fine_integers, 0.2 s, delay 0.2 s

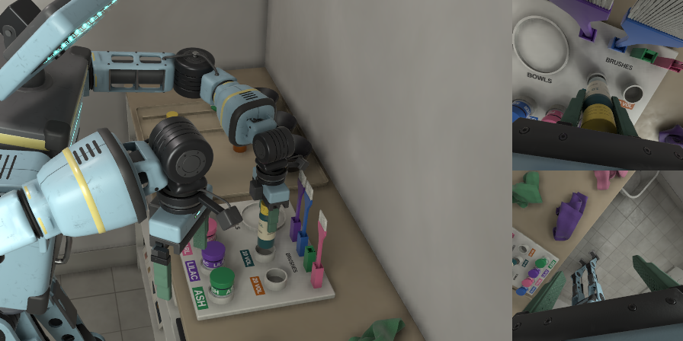R 340 -438 441, 0 0 -100, -42 -91 0, 110. L 521 53 122, -1 -1 -100, 29 -96 1, 40. Base. Camera 369 -1248 1194, 7 81 -58, 100 -6 4
34046,-43825,44126,30657,-6781,-4,11000,52112,5328,12196,30948,4577,-113,4002,0,0,0

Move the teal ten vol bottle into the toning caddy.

34037,-43872,44090,30662,-6784,-10,11000,51970,5328,10368,30955,4564,-122,3045,-4,-7,1
